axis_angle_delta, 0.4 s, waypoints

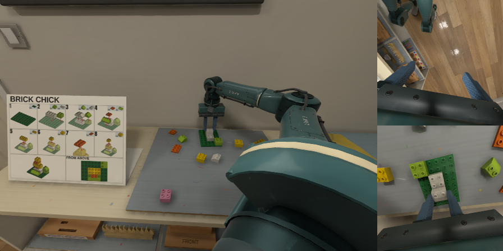R 403 -578 57, -1 1 -100, 73 69 0, 31. L 282 306 277, 0 0 -100, 0 100 0, 110. Base. Head -49 32. Camera 88 -67 444, 56 -64 -53, -75 -66 0

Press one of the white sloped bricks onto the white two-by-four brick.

right position: 0.0 0.0 -0.1; rotation: 0.79 0.61 0.00 0.4; gripper: 4.6
left position: 0.0 0.0 0.0
base: 0.0 0.0 0.0
